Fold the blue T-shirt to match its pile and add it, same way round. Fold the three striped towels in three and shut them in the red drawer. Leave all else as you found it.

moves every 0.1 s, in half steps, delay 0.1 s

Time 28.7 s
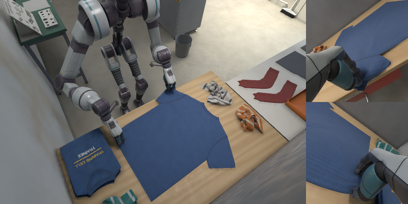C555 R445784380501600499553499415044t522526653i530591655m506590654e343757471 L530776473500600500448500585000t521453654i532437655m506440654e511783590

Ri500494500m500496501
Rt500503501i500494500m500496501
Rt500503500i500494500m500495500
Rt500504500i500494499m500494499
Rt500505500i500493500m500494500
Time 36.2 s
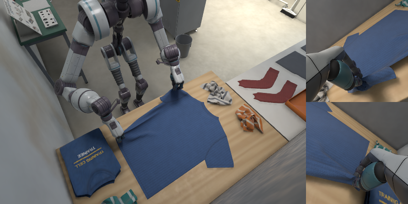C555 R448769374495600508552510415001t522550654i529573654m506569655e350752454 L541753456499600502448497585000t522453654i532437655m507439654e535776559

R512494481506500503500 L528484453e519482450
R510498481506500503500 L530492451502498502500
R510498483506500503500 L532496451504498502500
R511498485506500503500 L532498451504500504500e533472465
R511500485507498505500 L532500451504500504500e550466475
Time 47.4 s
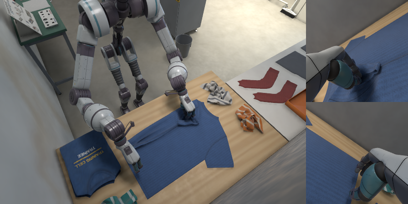C555 R475766332504600493554492416052t521522653i530594655m506595654e381749433 L559781416509599489440514578000t521447653i530434654m506438654e546769550

Lt502482493m501505498
Lt504475489i500518492m501507496
Lt504475489m501508496
L500502500
L500504500
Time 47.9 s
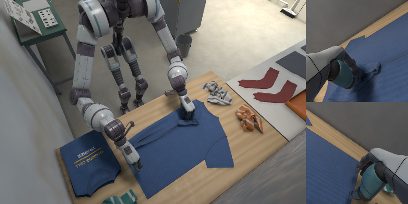C555 R475766332504600493554492416052t521522653i530594655m506595654e381749433 L559781415509599489440514578000t522445652i532435654m507439653e547769551

L500508500
L500508500
L500510500
L500508500
L500508500
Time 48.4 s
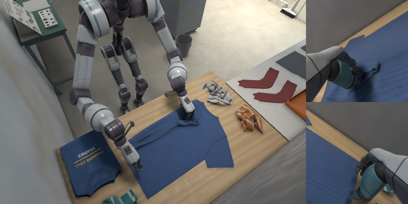C555 R475766332504600493554492416052t521522653i530594655m506595654e381749433 L559783415509599489440514578000t522445652i532435654m507439653e547769551

L500506500
hold
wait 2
L502500500t502483493i497510496m500500499
L504500496t499516504i499484504m499476505
L505500493502500502500t498552504i502454504m498443504
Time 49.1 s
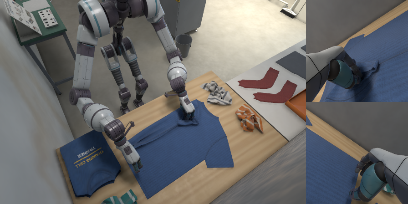C555 R475766332504600493554492416052t521522653i530594655m506595654e381749433 L559784415509599489440514578000t522445652i532434654m507439653e546770552

L505500493t497563501i500440499m499440502
L504502496t502560496i498455496
R502502500 L502510498t504552487i498477495m500481496
L504510496t505539487i499493498m500491498
L503508494t503526489m500495498
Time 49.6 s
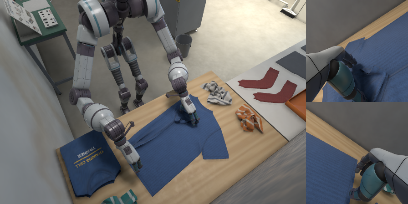C555 R475766332504600493554492416052t521522653i530594655m506595654e381749433 L561783414507599490439512579118t521512652i530373654m506374656e547769549

L503502494500500500500t501511495
L502500496t500504498
L504500496t499500500
L503500494t498497501
L505498493500500500500t498494502
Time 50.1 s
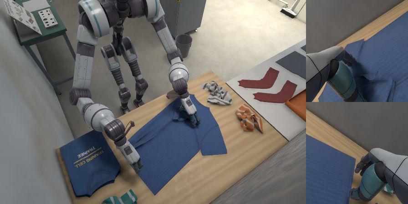C555 R475766332504600493554492416052t521522653i530594655m506595654e381749433 L562784413507599491439512579119t524530646i530371654m506369654e547768548

L503500494t498492503
L503500494t499491504
L503500494500500502500t499490504
L506500495t500490504
L506502495t500490503
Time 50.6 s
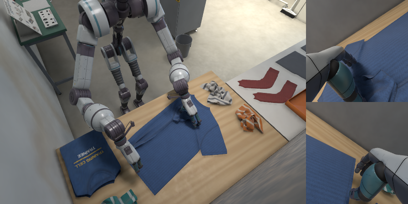C555 R475766332504600493554492416052t521522653i530594655m506595654e381749433 L563784411506599491439511579119t521521649i530371654m506369654e547768546

L505502493t500491503
L505502493500500500500t500492502
L505502493t500493502
L505502493500500500500
L503504494
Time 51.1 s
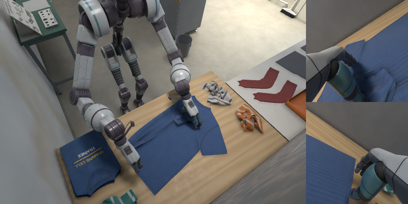C555 R475766332504600493554492416052t521522653i530594655m506595654e381749433 L564783410505600492439510579119t521511652i530371654m506369654e548767544

L504504496500500500500
L506502495t501498500
L507502493
L505502493500500498500
L505502493
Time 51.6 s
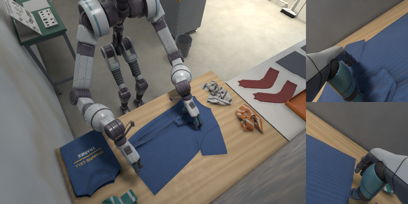C555 R475766332504600493554492416052t521522653i530594655m506595654e381749433 L565784408505600493439508579119t521510652i530371654m506369654e548766543

L505502493500500500500
L505502493
L504502496500500500500
L504502496t501498500
L505502493500500500500
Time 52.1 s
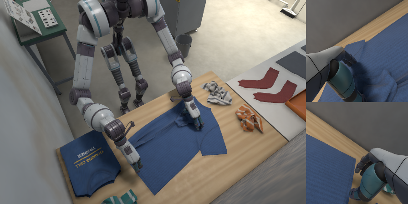C555 R475766332504600493554492416052t521522653i530594655m506595654e381749433 L566784407504600494439508579119t522510652i530371654m506369654e549765541

L505500493
L503500494500500500500
L503502494
L505502493500500500500
L505500493
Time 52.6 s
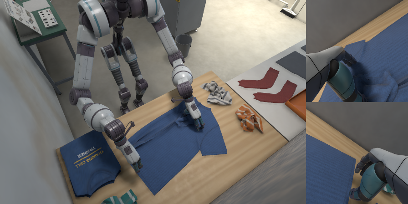C555 R475766332504600493554492416052t521522653i530594655m506595654e381749433 L567784406504600494439507579119t522509652i530371654m506369654e549765540

L503500494500500500500
L503502494
L504502496500500502500
L506500495
L505500493502500500500t499499500
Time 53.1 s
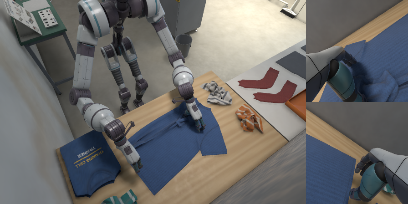C555 R475766332504600493554492416052t521522653i530594655m506595654e381749433 L568784404503600495439506579119t523509652i530371654m506369654e549764538

L505502493
hold
hold
hold
hold
hold
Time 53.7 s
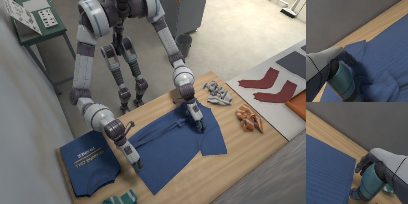C555 R475766332504600493554492416052t521522653i530594655m506595654e381749433 L569784403503600496439505579118t522509652i530371654m506369654e549763536

hold
hold
hold
hold
hold
Lt501500500
hold
hold
hold
hold
hold
hold
hold
hold
hold
hold
Lt499500500
hold
hold
hold
hold
hold
Lt500499500
hold
hold
hold
hold
hold
hold
hold
hold
hold
Lt501499500
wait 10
Lt500499500
hold
hold
hold
hold
Lt499500501
hold
hold
Lt500499500
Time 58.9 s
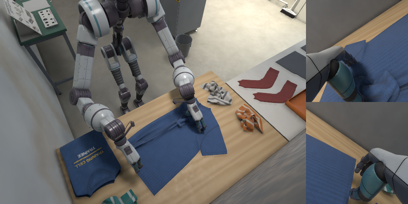C555 R475766332504600493554492416052t521522653i530594655m506595654e381749433 L569784403503600496439505579119t522509652i530371654m506369654e549763537

hold
Lt500499500
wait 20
Lt501500500
hold
hold
hold
Lt500499500
hold
hold
hold
hold
hold
hold
hold
hold
hold
hold
hold
hold
hold
hold
hold
hold
hold
hold
Lt500499501
hold
hold
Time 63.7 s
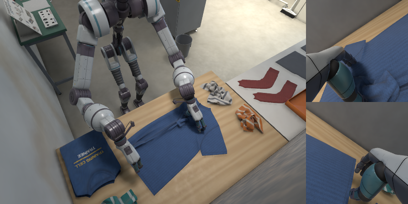C555 R475766332504600493554492416052t521522653i530594655m506595654e381749433 L569784403503600496439505579118t522509652i530371654m506369654e549763537

Lt499499500
Lt499500499
hold
hold
hold
hold
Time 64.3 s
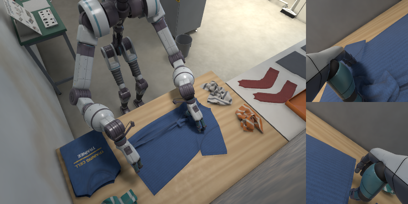C555 R475766332504600493554492416052t521522653i530594655m506595654e381749433 L569784403503600496439505579118t522509652i530371654m506369654e549763537

hold
Lt500499500
L500496500
L500486500t501500500
L498472498
L498458498t500504501e513488491
L498448500t499505500
L500440500
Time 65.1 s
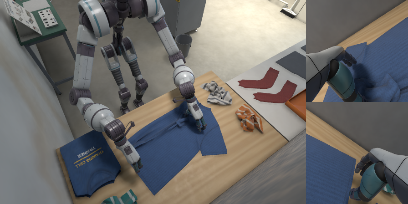C555 R475766332504600493554492416052t521522653i530594655m506595654e381749433 L569779403503600496439505579119t522510652i530371654m506369654e551762535

L500438500
L506436503502502502500
L513440509
L521444514502502502500
R500500500 L530448519502504502500
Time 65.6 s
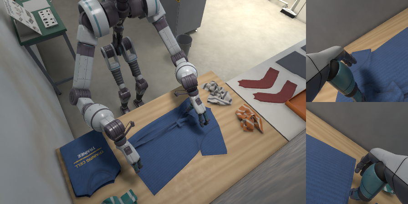C555 R475766332504600493554492416052t521522653i530594655m506595654e381749433 L570763404503600496440505580119t521514651i530371654m506369654e555758531

L536454525
L541460528504502502500
L545462528e535478511
L545466530502502502500
L547470532502502502500
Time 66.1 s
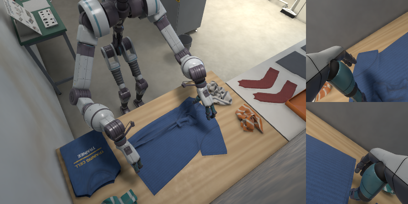C555 R475766332504600493554492416052t521522653i530594655m506595654e381749433 L579751410502600498442502581119t521514651i530371654m506369654e562753532

L547474532502502502500
L545478530502502502500
L538484525
L530488519
L517492512
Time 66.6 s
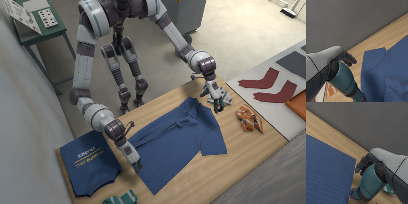C555 R475766332504600493554492416052t521522653i530594655m506595654e381749433 L591744418500600499443501582119t521514651i530371654m506369654e569749537

L507498505
hold
hold
hold
L500500500500506500500t500493502i500504501m500504501
L498500498500510500500t500490502i500507501m500508501
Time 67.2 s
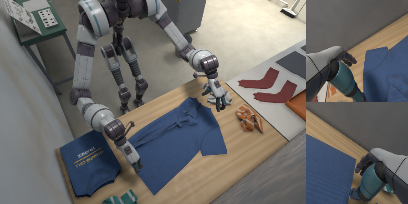C555 R475766332504600493554492416052t521522653i530594655m506595654e381749433 L593743420500600500443500582119t521514651i530371654m506369654e570749538

L494500497500516500500t500487501i500509500m500510500
L491502495500522500500t500490501i500506499m500511500
L489504495500526500500t500493500m500511500
L489506495500528502500i500504499m500511500
L487506493500528502500t500512498i500507500m500511500
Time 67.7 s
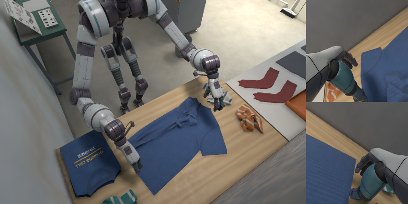C555 R475766332504600493554492416052t521522653i530594655m506595654e381749433 L592744419501600500458501591093t522497655i530384655m506384655e572748540

L487506493500528500500i500509500m500511500
L487510493500528500500i500510500m500505500
L487512493500528502500i500509500m500505500
L487512491500528502500t500495501i500499500m500501500
L487512491500530500500t500485502i500503500m500505499
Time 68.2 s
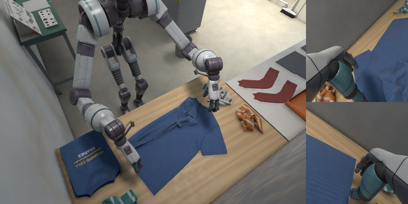C555 R475766332504600493554492416052t521522653i530594655m506595654e381749433 L588746417500600500482500598092t521509653i530397655m506397655e574746540

L487514491500530500500t500498500m500502500
L487514493500528500500t500500499
L485516493500528502500t500500498
L485518491500528502500t500493499
L485520491500528500500t500490500
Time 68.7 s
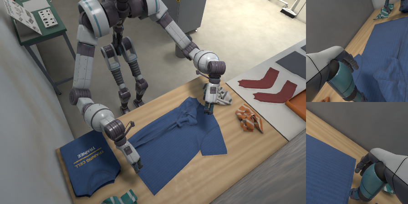C555 R475766332504600493554492416052t521522653i530594655m506595654e381749433 L584750415500600500509500600082t521502654i530400655m506400655e575745539

L485520491500528500500t500490500
L485522491500528502500t500489500
L485522489500528502500t500495500i500503499m500502499
L485524489500528500500t500486500i500510499m500505499
L485524491500530500500t500499500i500499500m500499500
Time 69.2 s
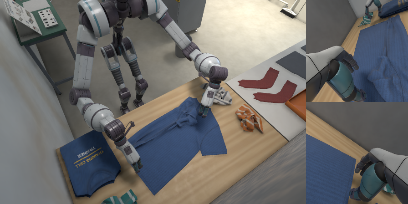C555 R475766332504600493554492416052t521522653i530594655m506595654e381749433 L580755412500600500535500594067t522488653i530401655m506400654e575743537

L483526492500530500500t500499500m500498501
L483526490500528500500
L483526490500528500500m500499500
L485526491500528502500
L485530491500528502500
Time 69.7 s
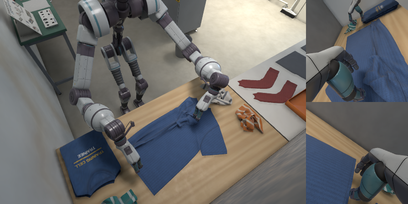C555 R475766332504600493554492416052t521522653i530594655m506595654e381749433 L576762410500600500559500581064t521484653i530400655m506400655e574742532

L483536490500528500500
L483542490500526500500
L485544491500522500500
L489538493500518500500
L491528495500514500500
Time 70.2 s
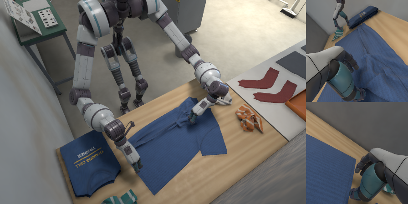C555 R475766332504600493554492416052t521522653i530594655m506595654e381749433 L572772407500600500577501564064t521484653i530400655m506400655e571741526

L496514496
L500506500
hold
hold
L500504500
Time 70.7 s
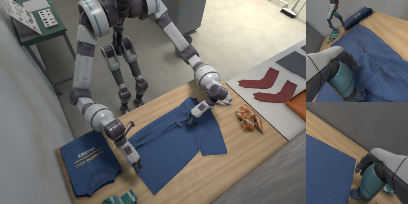C555 R475766332504600493554492416052t521522653i530594655m506595654e381749433 L571776407499600500580501559064t521484653i530400655m506400655e570741525

L500508500
L500512500
L500514500
L500518500
L500522500
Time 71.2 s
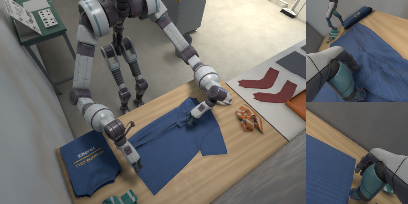C555 R475766332504600493554492416052t521522653i530594655m506595654e381749433 L570779407499600500580501559064t521484653i530400655m506400655e570742525

L500520500
L500518500
L500514500
L500510500
L500504500
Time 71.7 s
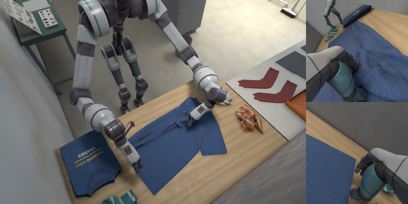C555 R475766332504600493554492416052t521522653i530594655m506595654e381749433 L571783407499600500580501559064t521484653i530400655m506400655e569743525

L500502500
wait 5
Lt500498500i500502500m500502500
Lt500495500i500505500m500505500
Lt500495500m500505500
Lt500495500i500505500m500505500
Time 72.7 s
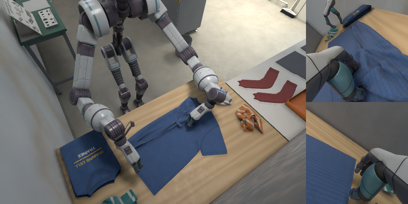C555 R475766332504600493554492416052t521522653i530594655m506595654e381749433 L571784407499600500580501559059t522482653i530403655m506403655e568743525

Lt500496500i500505500m500505500
Lt500496500i500505500m500505500
Lt500496500i500505500m500505500
Lt500496500i500506500m500505500
Lt500496500i500506500m500505500
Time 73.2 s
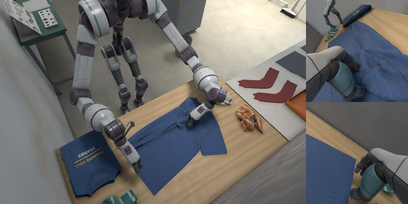C555 R475766332504600493554492416052t521522653i530594655m506595654e381749433 L571784407499600500580501559045t522476653i530410655m506410654e568743525

Lt500495500i500506500m500505500
Lt500495500i500506500m500505500
Lt499495500i500506500m500505500
Lt499495500i500506500m500505500
Lt500495500i500506500m500505500
